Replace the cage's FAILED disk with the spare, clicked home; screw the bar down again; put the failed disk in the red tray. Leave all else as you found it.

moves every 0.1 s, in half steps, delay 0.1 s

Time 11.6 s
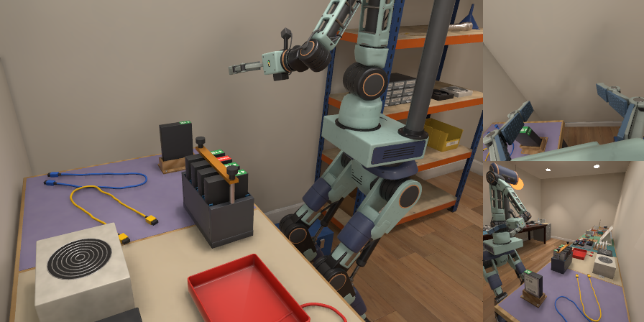C526 R508565549438529573577506563138e599481536

hold
B503502500
B510509500
B519517500
B527524500
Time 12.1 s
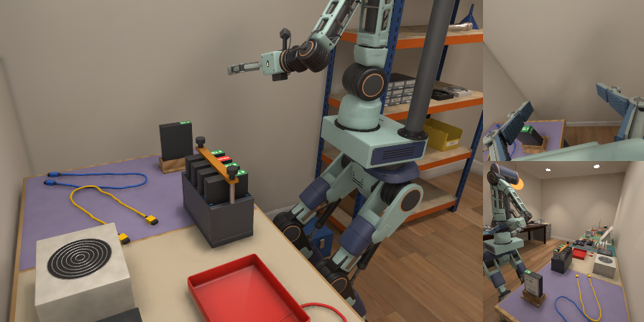C526 R506565547438529573577506563138e598481534

B531528500
B533530500
B532529500
B529525500
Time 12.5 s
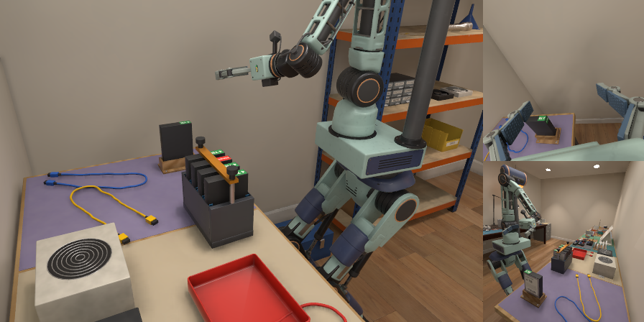C526 R497565530438529573577506563138e589481519

B521518500
B512511500
hold
hold
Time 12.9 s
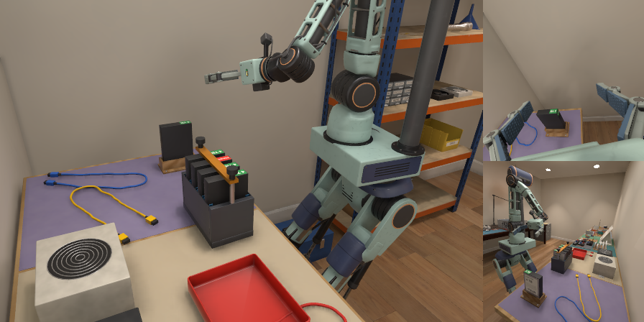C526 R492565520438529573577505563138e582481507

hold
hold
hold
R502506501485512512500
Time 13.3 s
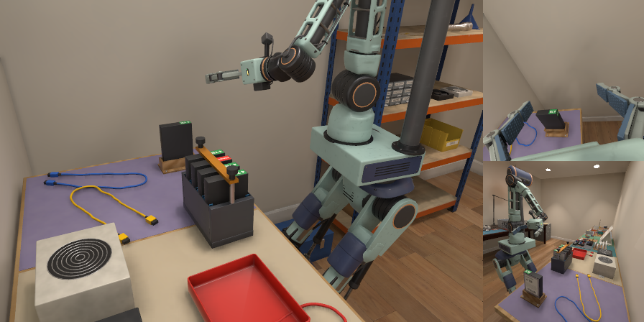C526 R492565521438529573577506563138e583481507

R503512502468524525460
R503518502454538535460
R506522502443548544460
R505526496442554551460
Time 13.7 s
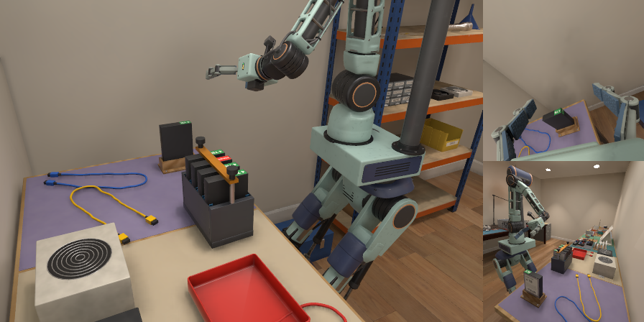C526 R493568521448538576584537539120e580481507

R506526490442560553460
R505526484442564553461
R505526482445566553500
R503526476450570553500
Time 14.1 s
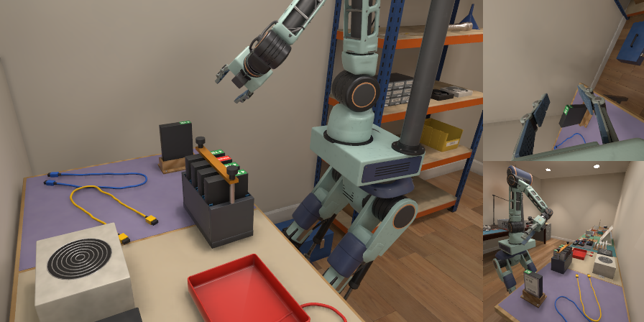C526 R494574519466556575565572476063e576481506

R499524471452572553500
R498522466453576551500
R496518462456578550500
R494516458461580546500
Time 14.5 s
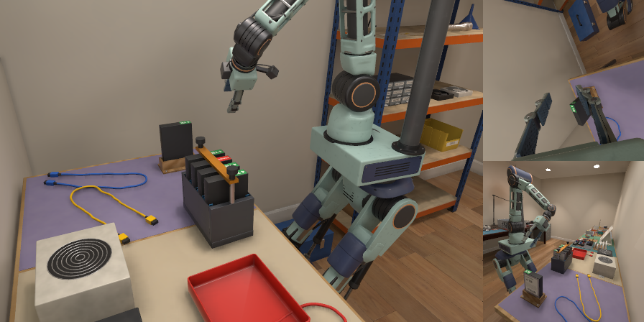C526 R494579512482572566508569428060e571482506

R491514454462582545500
R487512454464582541500
R483508449464584541500
R479506444466588538500
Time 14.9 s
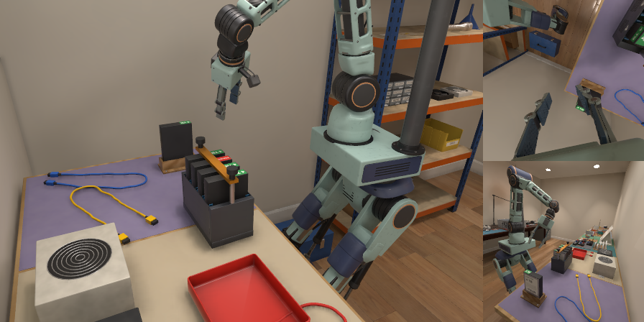C526 R492582501494586551441538428060e565483505

R475502442467590533500
R472496440467590529500
R469492440468592527500
R466488438471594524500
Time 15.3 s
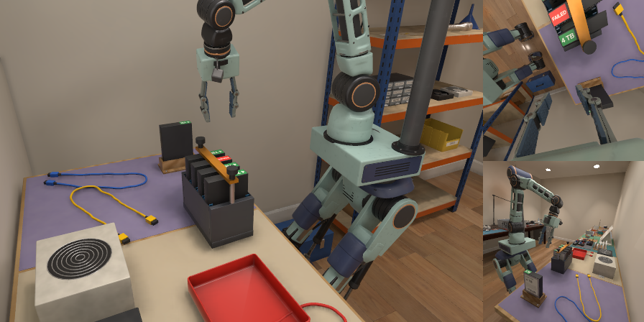C526 R487581488500596529402507479060e561484505

R463486436471594519500
R462484440471584515500
R467482451476572511500
R475484465481554507500
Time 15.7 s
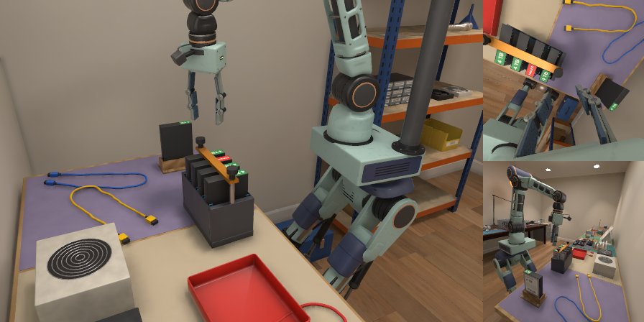C526 R479578475501600508410498544060e556486504

R483490478488534504500
R490494489494516501500
R498498496
R500502500500500500500
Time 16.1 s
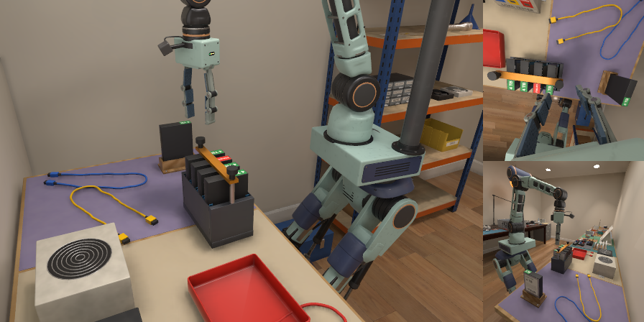C526 R476576470500600500423500564060e555486503

hold
hold
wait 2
R502518494500500500485e494502506
R501540487
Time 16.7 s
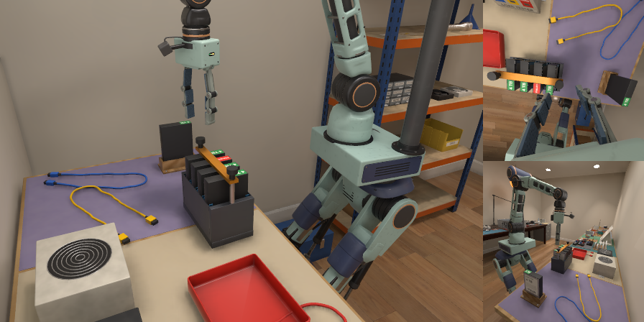C526 R476576470500600500423500563060e555486503

R501554484
R500556486
R501546491
R500532496
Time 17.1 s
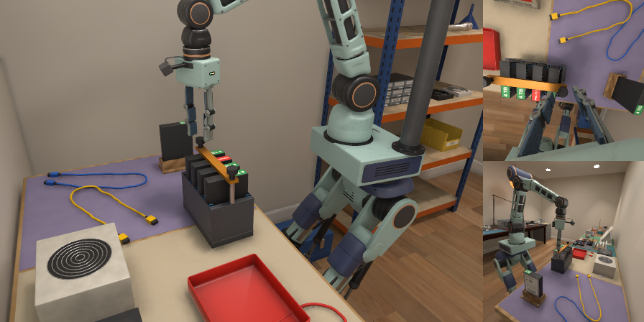C526 R476588467500600500423500564045e551488503

R501516498
hold
hold
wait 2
R500500500500500500460
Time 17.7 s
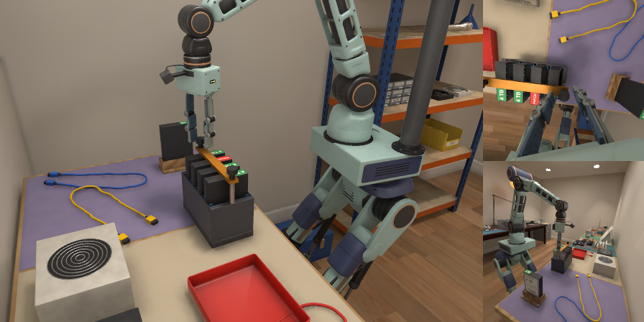C526 R476591467500600500423500564045e550489502

R500500500500500500460
R500500500500500500460
R500500500500500500466
hold
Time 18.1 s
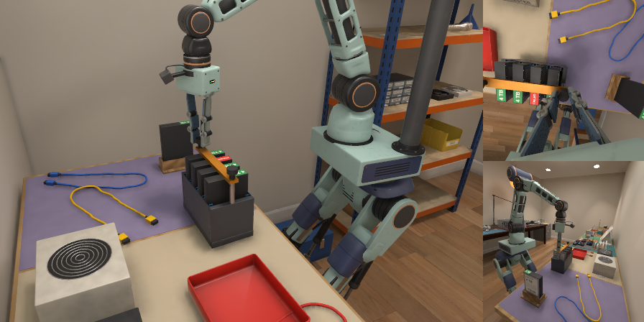C526 R476591467500600500423500564024e550489502

hold
R502500501500474500500
R502500501500428500500
R502500501501396498500
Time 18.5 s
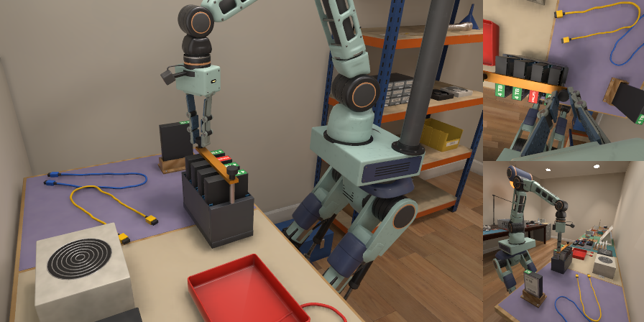C526 R476591467500600500414500551023e550488502

R500500500499386497500
R500500500499386497500
R500500500499382497500
R500500500502384497500e487504520
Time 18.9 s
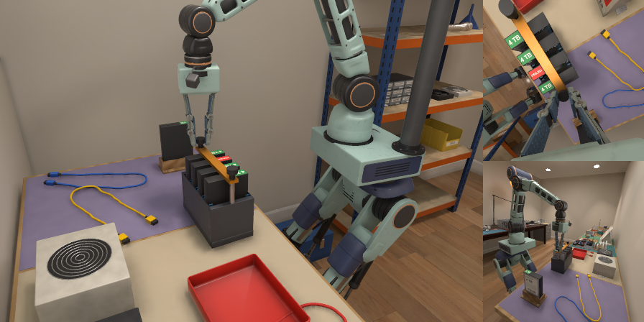C526 R476591467499600500405499469023e549488505

R500500500502384497500
R500500500500388496500
R500500500500384496500
R501500498502384497500
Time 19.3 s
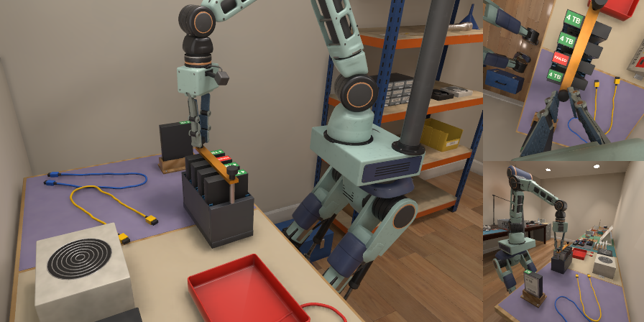C526 R476590467499600499463499407023e547489509

R501500498501384498500
R501500498502386497500e484508521
R501500498502384497500
R501502498501384498500
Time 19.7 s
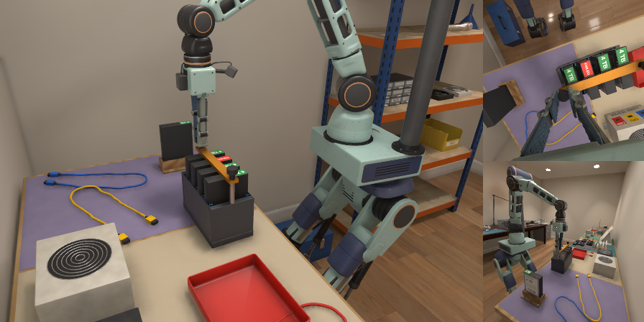C526 R476590467500600499548499412023e545490513

R501502498501384498500
R501502498501384498500e483512527
R501502498501384498500
R501502498499386497500
